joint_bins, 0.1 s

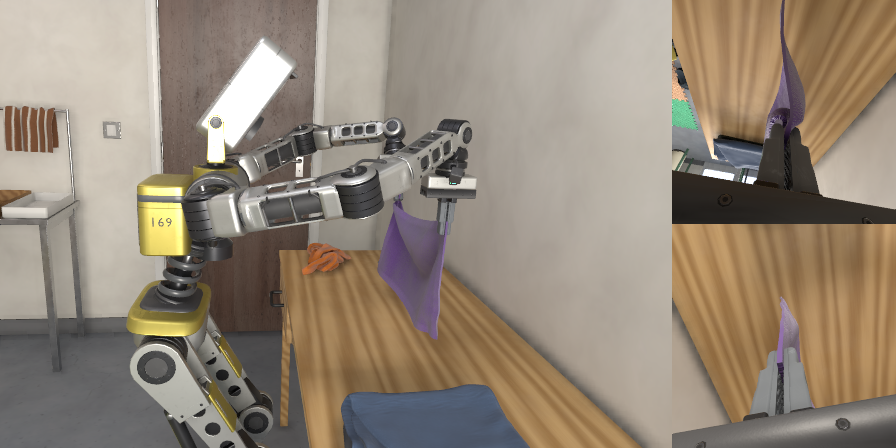R joints 103 20 -77 56 -90 111 -54, 552 -158 1093, 0 0 -100, -100 -3 0, 3. L joints 115 41 -105 66 131 -87 117, 539 209 1094, 2 -47 -88, 100 3 0, 3. Torso joints 377. Base. Camera 167 -1209 1363, 13 96 -24, 99 -12 5

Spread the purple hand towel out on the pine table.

128 128 128 128 128 128 128 1 128 128 128 128 128 128 128 3 128 128 128 128
